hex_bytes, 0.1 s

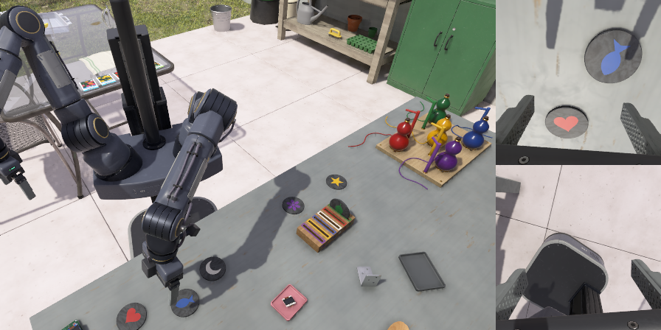R -691 730 679, 0 100 0, -86 0 51, 110. L -214 785 398, -16 98 -13, 64 0 -77, 92. Base. Camera 1663, 0 68 73, 100 0 0

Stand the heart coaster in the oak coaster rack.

80080080080080080000073F7CB8888027837FC2AE800800800
